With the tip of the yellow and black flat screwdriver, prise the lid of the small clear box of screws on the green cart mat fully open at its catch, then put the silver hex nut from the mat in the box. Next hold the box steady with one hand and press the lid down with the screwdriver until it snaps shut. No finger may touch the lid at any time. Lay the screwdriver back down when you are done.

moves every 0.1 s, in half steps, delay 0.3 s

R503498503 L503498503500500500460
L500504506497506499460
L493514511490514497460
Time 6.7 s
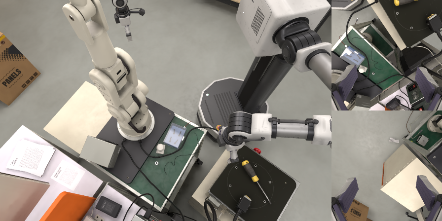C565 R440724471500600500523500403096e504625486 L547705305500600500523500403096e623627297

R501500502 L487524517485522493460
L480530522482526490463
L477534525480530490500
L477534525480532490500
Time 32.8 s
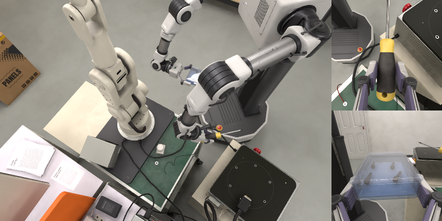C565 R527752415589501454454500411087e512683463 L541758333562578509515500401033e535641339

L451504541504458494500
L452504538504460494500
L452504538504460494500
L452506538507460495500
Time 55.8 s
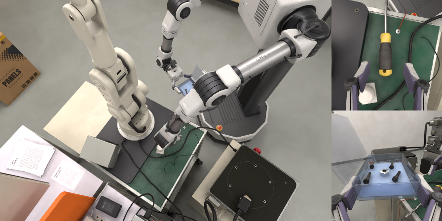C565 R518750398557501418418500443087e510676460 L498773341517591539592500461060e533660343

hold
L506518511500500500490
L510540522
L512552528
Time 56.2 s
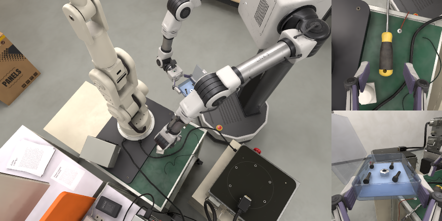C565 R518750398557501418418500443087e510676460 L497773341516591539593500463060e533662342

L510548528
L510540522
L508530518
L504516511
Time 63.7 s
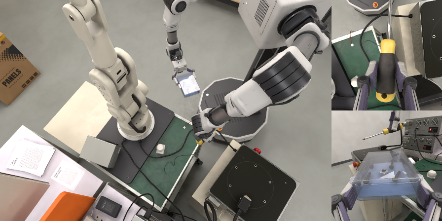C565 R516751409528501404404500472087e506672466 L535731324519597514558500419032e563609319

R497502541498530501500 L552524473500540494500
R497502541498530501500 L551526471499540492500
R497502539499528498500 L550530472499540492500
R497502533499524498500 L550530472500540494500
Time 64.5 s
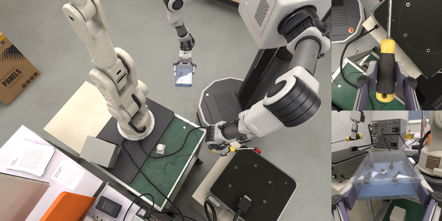C565 R514752424490501401401500510087e504675474 L553742313530595503510500400032e570619308

L550534472497540492500
R501498502 L551534471496540495500
L551536471496540495500
L551536471496540495500
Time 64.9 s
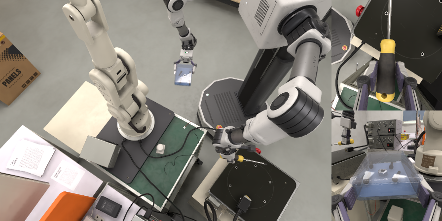C565 R514752425484500401401500516087e504676475 L564750306534594493479500402032e574625304

L550536472495540493500
L550540472495540493500
L548542473496536495500
L540542475497526497500
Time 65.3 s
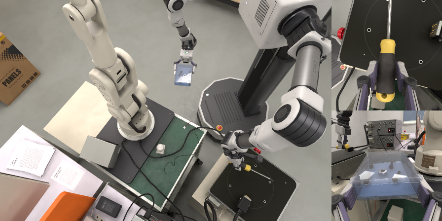C565 R514752425484500401401500516087e504676475 L572757301534593483456500410032e578632300

L529540481497514499500
L519536489
L514528493500502500500
L509514497
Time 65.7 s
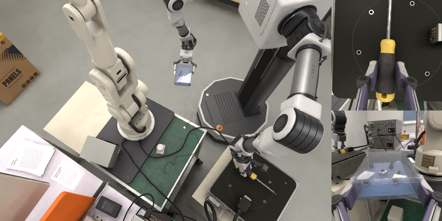C565 R514752425484500401401500516087e504676475 L582767294532591473435500424032e581640298

L506504500500500500518
hold
hold
hold
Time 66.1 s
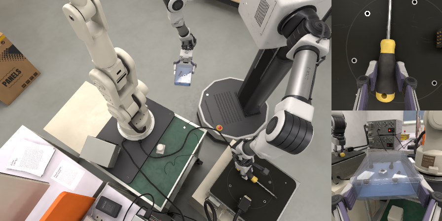C565 R514752425484500401401500516087e504676475 L584772292531591472434500425032e578645298

L501498502
hold
hold
hold
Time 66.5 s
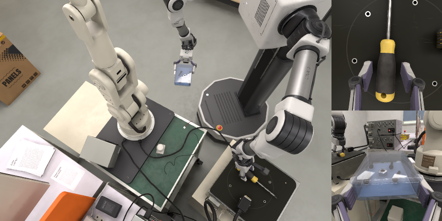C565 R514752425484500401401500516087e504676475 L584772292531591472434500425050e578645298

hold
hold
R500498500 L501496504
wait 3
L491468512
L480440522499498498540
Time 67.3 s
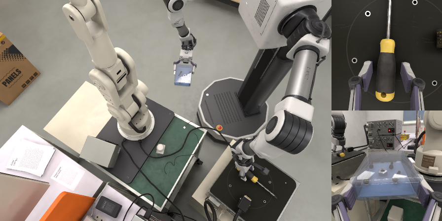C565 R514752425484500401401500516087e504676474 L584772292531591472434500425050e578645298

L466430542502490495540
L460440556504480488540
R501500502500502500500 L455456565505470483521
R499500503 L455474566507466478500
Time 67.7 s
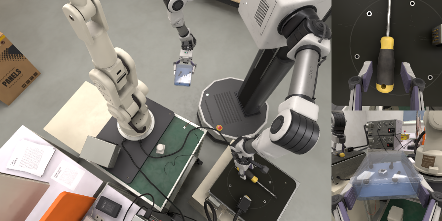C565 R514752425484500401401500516087e504676474 L582767294532591472434500425055e581641298

L457484566507464478500
L460488567508464480500
L460486567509462482500
L460486567509462482500
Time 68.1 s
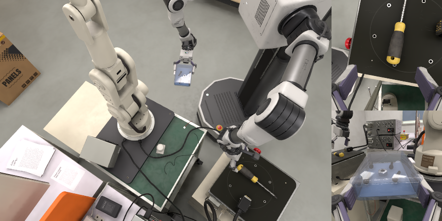C565 R514752425484500401401500516087e504676474 L574757306545587482449508414096e565633307

L458486568510462480500
L456488568510462480500
L456490568510462482500
L456490568509464482500
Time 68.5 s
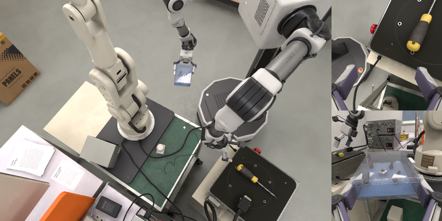C565 R514752425484500401401500516087e504676474 L565755319559581499474518405096e550634319

L457490570509464482500
L457490570508462480500
L458492568508462480500
L458492568510462482500
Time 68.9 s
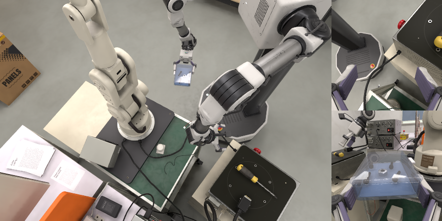C565 R514752425484500401401500516087e504676474 L556753332568571519501525403096e541638329

L458494568510462482500
L456494568508462480500
L455494566508462480500
L455494566508462480500
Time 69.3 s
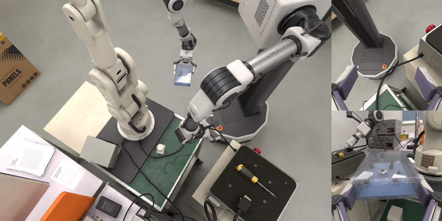C565 R514752425484500401401500516087e504676474 L547751345569560539529527408096e536645336

L455496566509462482500
L458496568509462482500
L458496568508462480500
L455498566508462480500
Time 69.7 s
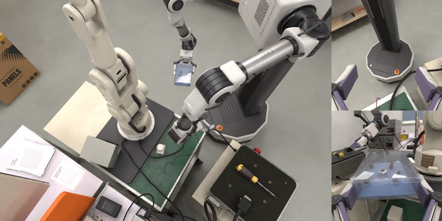C565 R514752425484500401401500516087e504676474 L539750356565550557551526418096e533652340

L455500566508462480500
L454498567508460480500
L455498566508460480500
L455498566508462480500
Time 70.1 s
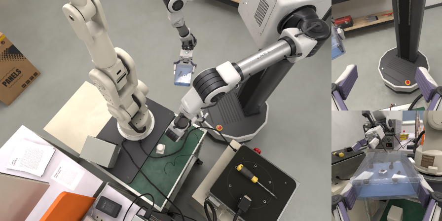C565 R514752425484500401401500516087e504676474 L530750369555538574573521435096e532659345

L455500566508462480500
L455502565509462482500
L460502556507466483500
L469500545505472485500
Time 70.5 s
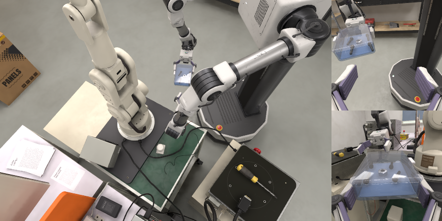C565 R514752425484500401401500516087e504676474 L519750384537527589591511459096e530663349

L482500527504482492500
L494500513
hold
hold
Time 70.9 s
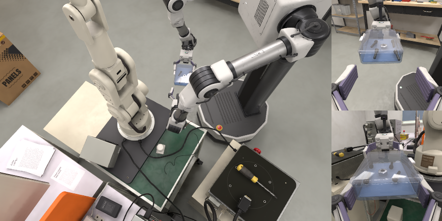C565 R514752425484500401401500516087e504676474 L511750395519519596598501480096e529667353

L505498515
L506500530
L508500540
L507500538
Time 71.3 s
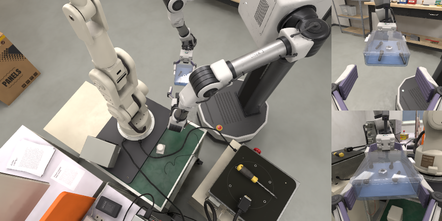C565 R514752425484500401401500516087e504676474 L510750396516518597599500484096e529667354

L506500530
L505500521
L504498511
L504498505
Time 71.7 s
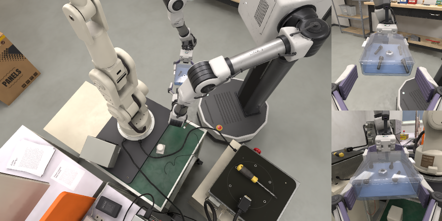C565 R514752425484500401401500516087e504676474 L511750403516518597599500484096e528666358

hold
hold
L503498501500500500474
hold
hold
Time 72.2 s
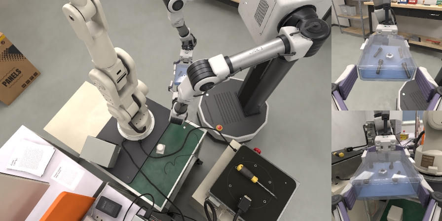C565 R514752425484500401401500516087e504676474 L511751405516518597599500484096e527666360

hold
hold
hold
hold
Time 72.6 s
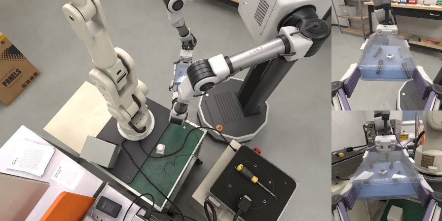C565 R514752425484500401401500516087e504676474 L511751405516518597599500484087e527666360

hold
R503498501500500500510
hold
hold
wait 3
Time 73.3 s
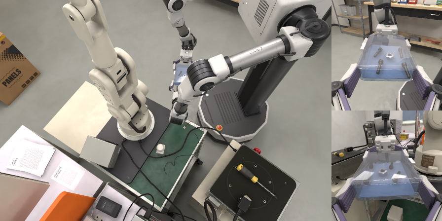C565 R514752425484500401401500516096e504676474 L511751405516518597599500484087e527666360

R505498513
R508498535
R511500562 L511498496500506500500
R513500585 L528498488500516500500
R516498588 L543498479500526500500
R514498578 L555496470500536500500
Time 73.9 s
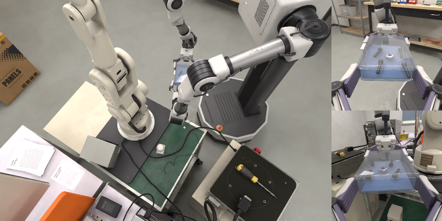C565 R515752430484501401401500516096e503676477 L511751405516518597599500484087e527666360

R511498551 L562498466500542500500
R505500526 L567498462500544500500
L565498462500544500500
R502498499 L565496460500544500500
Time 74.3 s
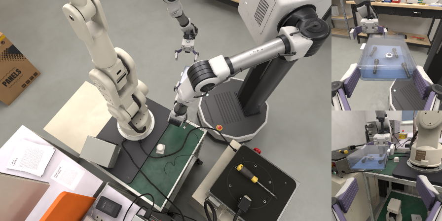C565 R517752446483501401401500517096e500678493 L520750401534518592594500465087e528666358

L563498463499544498500
L565498462501544497500
L565498462502544499500
L565496462500544500500
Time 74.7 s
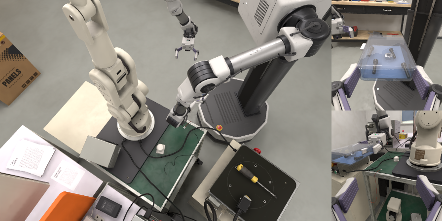C565 R518752447484500401401500516096e500679496 L533750393559519578580500439087e528666358

L563496463500544500500
L563498463500544500500
L561498462500542500500
L558498461500544500500
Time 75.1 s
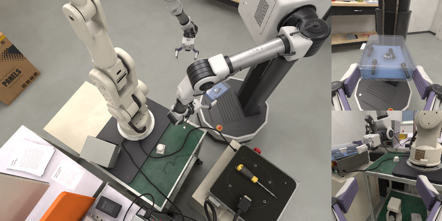C565 R518752447484500401401500516096e500679496 L546750385580518558559500419087e527666360

L549498459499544498500
L534498457499544498500
L520500455500544500500
L511500454500544500500
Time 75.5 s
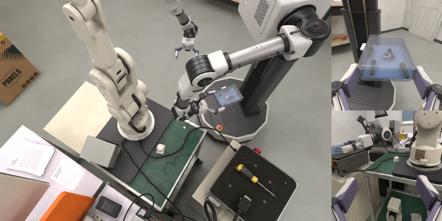C565 R518752447484500401401500516096e500679496 L557750377593518532533500406087e526664363

L509502454500544500500
L507502453500544500500
L507502453500544500500
L507500453498544501500
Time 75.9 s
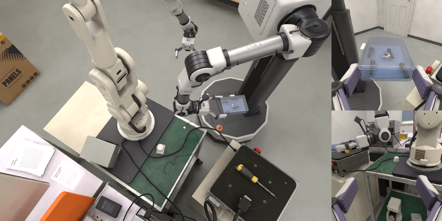C565 R518752447484500401401500516096e500679496 L561751368598517504504500400087e525664368

L507500453500544500500
L505500454500544500500
L505502454500544500500
L505502454498544501500
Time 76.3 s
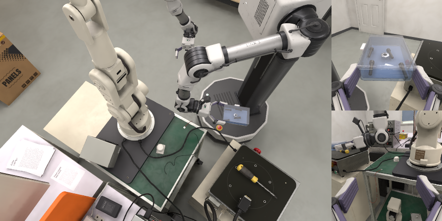C565 R518752447484500401401500516096e500679496 L562751360596518479479500402087e524664373

L502502457500542500500
L498504463500542500500
L486508471500544500500
L471514485500544500500
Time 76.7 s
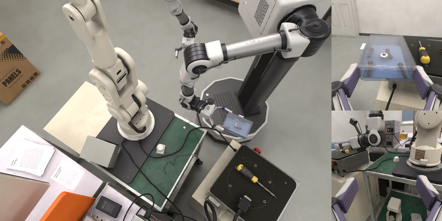C565 R518752448484500401401500516096e500679496 L563752350586517451451500413087e524664377

L459518493500542500500
L455520499498542501500
L455520499501544502500
L455520499501544502500
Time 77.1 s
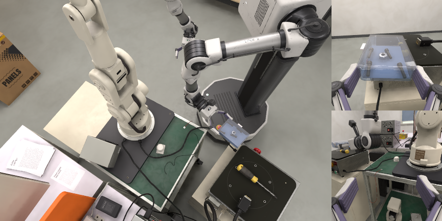C565 R518752447484500401401500516096e500679496 L559754344565518426425501434087e524665382

L455520499500544500500
L453522499500542500500
L454522501500544500500
L453520499501544502500
